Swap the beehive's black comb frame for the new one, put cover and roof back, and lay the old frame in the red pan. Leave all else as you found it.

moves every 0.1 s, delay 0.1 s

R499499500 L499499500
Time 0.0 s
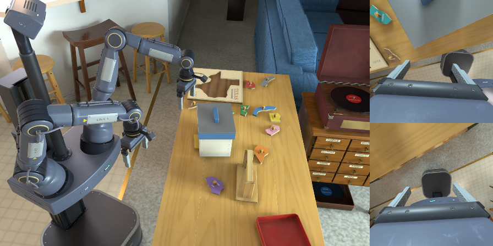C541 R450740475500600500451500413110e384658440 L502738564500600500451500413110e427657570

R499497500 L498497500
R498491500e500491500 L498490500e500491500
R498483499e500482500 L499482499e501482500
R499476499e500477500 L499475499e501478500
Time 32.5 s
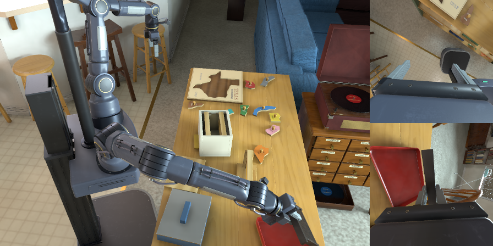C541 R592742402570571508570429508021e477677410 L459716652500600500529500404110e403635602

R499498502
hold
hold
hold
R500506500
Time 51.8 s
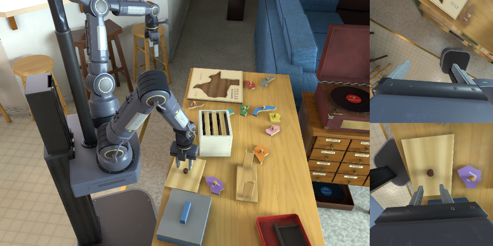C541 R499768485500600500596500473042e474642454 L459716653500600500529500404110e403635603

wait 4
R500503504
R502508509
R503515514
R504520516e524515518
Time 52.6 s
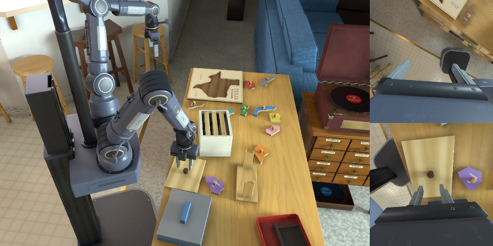C541 R499770487500600500596500473042e476643455 L459716653500600500529500404110e403635603

R502523512
R501523506
R500520502
R499514500500500500460
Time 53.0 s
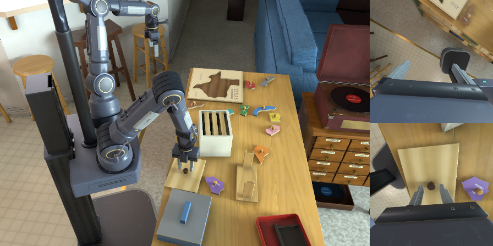C541 R500779492500600500596500473042e486649463 L459716653500600500529500404110e403635602

R499509499500500500460
R500505499500500500460
hold
R499500500500500500466
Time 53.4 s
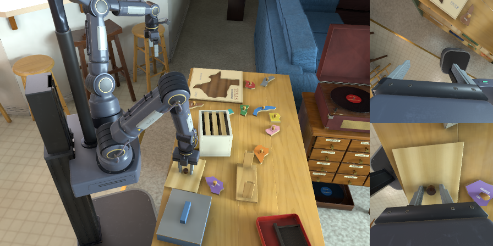C541 R501784492500600500596500473026e489652467 L459716653500600500529500404110e403635602

hold
hold
hold
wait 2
R500491499
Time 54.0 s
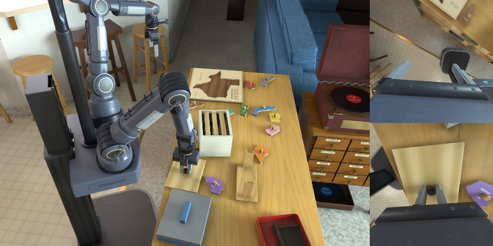C541 R500784492500600500596500473022e489652467 L459716653500600500529500404110e403635602

R500481499
R499467499
R499456499500499500500
R499449500
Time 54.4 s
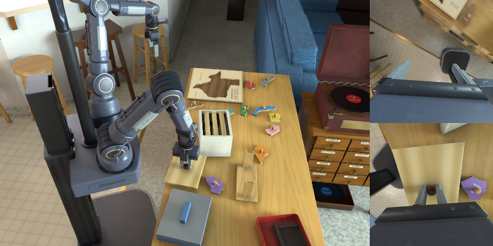C541 R501774492500600500596500473022e484647462 L459716653500600500529500404110e403635602

R500445501500498500500
R501445502500497500500
R503448505500497500500
R511454515500496500500
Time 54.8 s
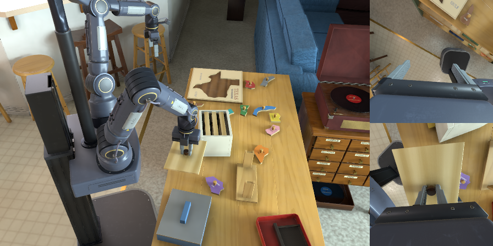C541 R501751493500600500597500477022e466638452 L459716653500600500529500404110e403635603

R519462527500494500500
R526474537500494500500
R530483542501494500500
R531491544501495500500
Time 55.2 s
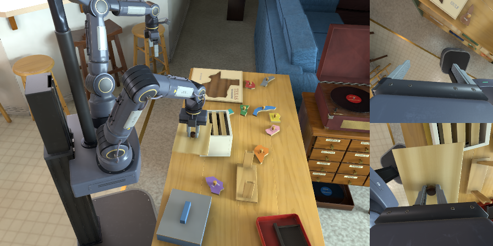C541 R511736508500600500599500486022e468638455 L459716653500600500529500404110e403635603

R531495545500495500500
R531498545500495499500
R531500545501495499500
R529503541501496499500
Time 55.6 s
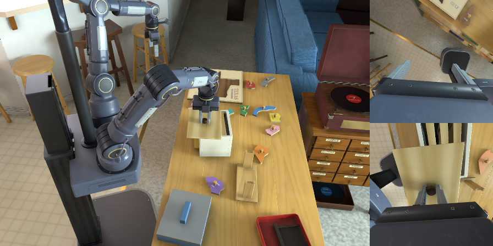C541 R523735525499600500600500492022e479644466 L459716653500600500529500404110e403635602

R527507538500496499500
R522513532500497499500
R517517525500498499500
R511518515501498500500
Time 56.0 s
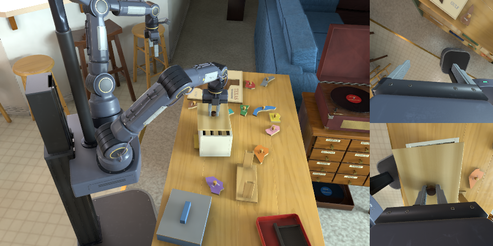C541 R534740541500600499600500497022e490653479 L459716653500600500529500404110e403635602

R505516506
R502509500
hold
hold
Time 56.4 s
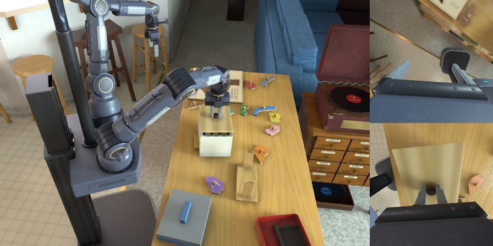C541 R537745544500600500600500499022e494658484 L459716653500600500529500404110e403635602

R499499499
R499500499
R499504499
R499509499
R499510499
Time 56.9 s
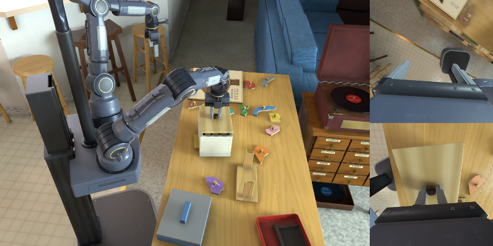C541 R537748544499600500600501499022e494659484 L459716653500600500529500404110e403635602

R499509499500500499500
R499507499
R499505499
hold
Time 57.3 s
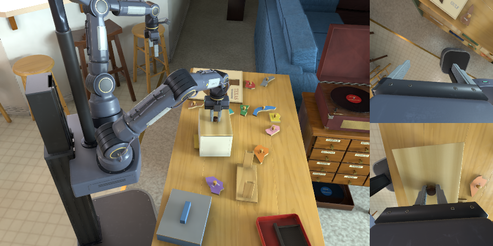C541 R537751544500600500600500499022e495660485 L459716653500600500529500404110e403635602

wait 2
R499498499
R499496499
R500495499
R500496499
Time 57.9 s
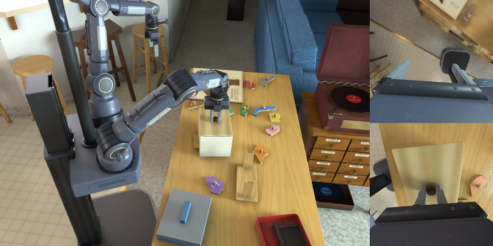C541 R537750544500600500600500499022e495660485 L459716653500600500529500404110e403635602

hold
R500499499
R500500499
R500502498
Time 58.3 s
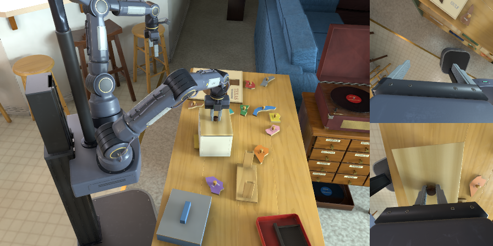C541 R537750544500600500600500499022e495660485 L459716653500600500529500404110e403635602

R500503498
R499503499
hold
hold
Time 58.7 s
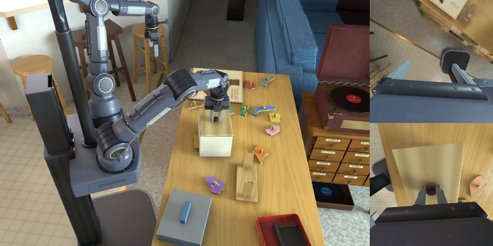C541 R537751544501600500600499499022e495660485 L459716653500600500529500404110e403635602

R499501499
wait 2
R499499499
R499496499
R499495499
R499495499
